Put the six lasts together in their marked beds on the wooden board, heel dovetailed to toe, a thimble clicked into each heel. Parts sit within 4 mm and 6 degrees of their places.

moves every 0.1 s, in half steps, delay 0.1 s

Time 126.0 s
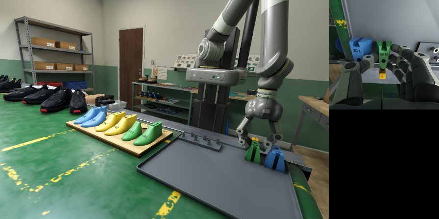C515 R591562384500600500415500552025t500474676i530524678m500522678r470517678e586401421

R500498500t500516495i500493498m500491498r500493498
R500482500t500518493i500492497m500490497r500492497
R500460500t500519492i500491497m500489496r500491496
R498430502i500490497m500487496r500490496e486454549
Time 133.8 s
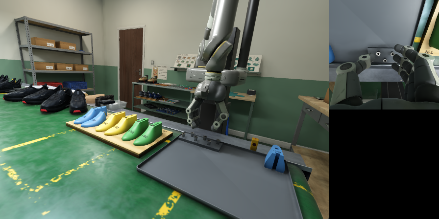C515 R551551396498600501416498553050t500462676i530535678m500535678r470535678e567391430

R602502459e562512493
R602502459e560512493
R602502457498500498500
R602502457
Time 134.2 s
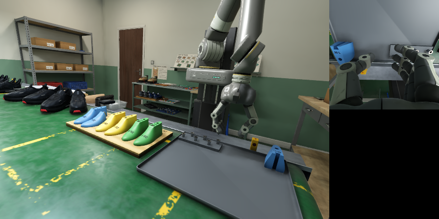C515 R574551387499600501415499553050t500462676i530535678m500535678r470535678e581394428

R600500459
R598500459
R592502461
R573502470
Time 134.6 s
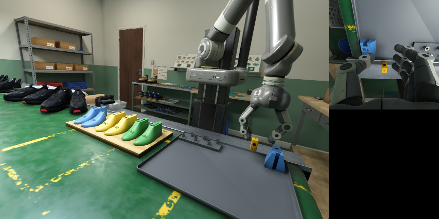C515 R596552378499600501415499553050t500462676i530535678m500535678r470535678e595398428

R549500480
R523498489498500498500
hold
hold
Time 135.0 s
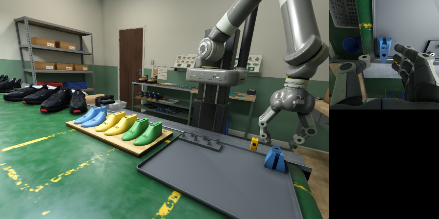C515 R605552374500600500415500553050t500462676i530535678m500535678r470535678e598400428

hold
hold
R500510502t500504500i500496500m500494500r500495500
R500522502
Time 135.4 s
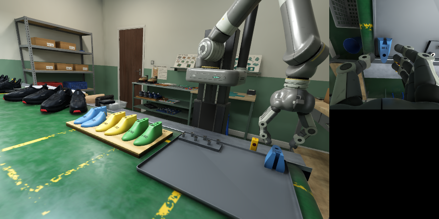C515 R605552374500600500415500553050t500462676i530535678m500535678r470535678e598400427

R500534500t500504500i500496500r500495500
R500540498t500504500i500496500m500494500r500495500
R498536500t500504500i500496500m500494500r500495500
R498526500t500504500i500496500m500494500r500495500
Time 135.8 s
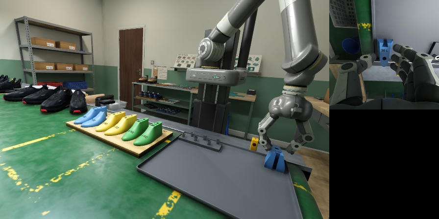C515 R605560374500600501415500553039t500467676i530530678m500528678r470529678e600406422

R500512500t500504501i500496501m500494500r500495500
Rt500504501i500496501m500499500r500495500
Rt500505500i500495500r500495500
Rt500502500i500499500r500495500
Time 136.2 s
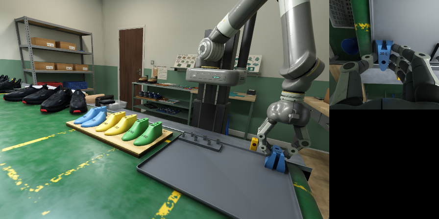C515 R605562374500600500415500553032t500471676i530527679m500526679r470523678e600406422

R500502500i500498499m500498499r500499499
Rt500511496i500493498m500492498r500495498
Rt500522492i500487496m500487496r500489496
Rt500530487i500483494m500483494r500485494
Rr500485495
R500498500t500528488
R500482500i500484495
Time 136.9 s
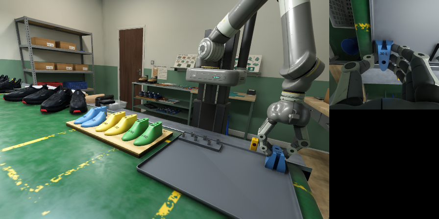C515 R605562374500600500415500553028t500473675i530525678m500524678r470521677e600407421

R500458500
R500426500
R494406504
R467416516
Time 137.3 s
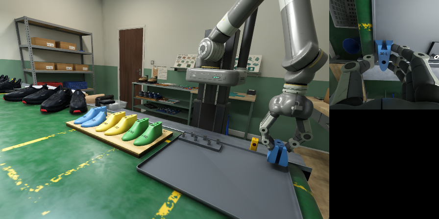C515 R605551374500600500415500553028t500473675i530525678m500524678r470521678e597398430

R437440529
R414470538
R402490545
R400498547
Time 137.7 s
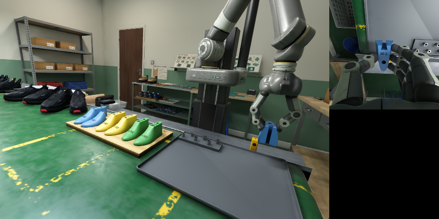C515 R590540380500600500415501553028t500473675i530525678m500524678r470521678e587389438

R400500547
R400500547
R400500547
R400498547
